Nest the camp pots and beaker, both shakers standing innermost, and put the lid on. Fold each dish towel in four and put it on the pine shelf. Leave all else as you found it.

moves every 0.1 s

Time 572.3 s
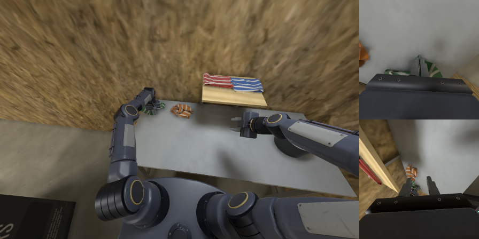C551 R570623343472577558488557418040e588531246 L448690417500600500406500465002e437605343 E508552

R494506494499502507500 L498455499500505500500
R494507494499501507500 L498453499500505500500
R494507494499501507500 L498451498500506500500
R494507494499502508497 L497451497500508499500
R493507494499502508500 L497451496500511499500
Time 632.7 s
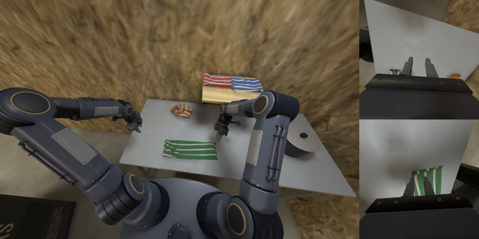C551 R566677350492595469496469405023e575563315 L437658357507599511499489599032e409549298 E508552

L500489484494505495500e492500489
L501491488496504496500e494500492
L502493492497503497500
L502496495
hold
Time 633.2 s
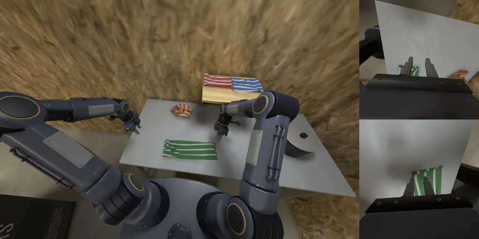C551 R566677350492595469496469405023e575563316 L437655353512599504504495600032e406549293 E508552

hold
R497499498500502500500 L500499499
R492498498501504499504
R484496497502508498500
R477493496503512498506
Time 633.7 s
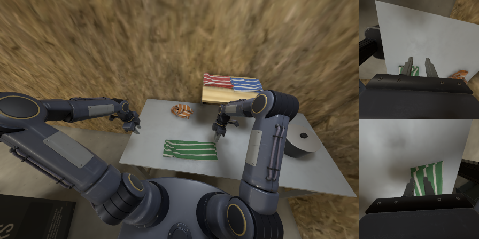C551 R561676349491595471488471405023e573562315 L437655353512599504504495600032e406549293 E508552

R472492496504515497500
R470492496504516497506
R468492495504517496500
R468492495505517496500e474486492
R468492495505517497500e473487491
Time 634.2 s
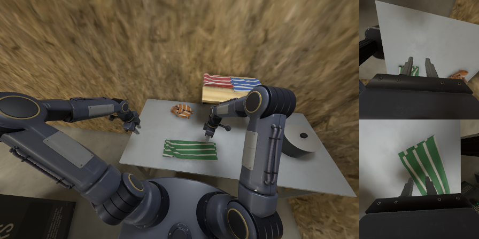C551 R545673347491598482459480411031e563554311 L437655353512599504504495600032e406549293 E508552

R469492495504517497505
R469492496504517497500
R469492496504517497500
R469492495504517497500
R469492495504517497504
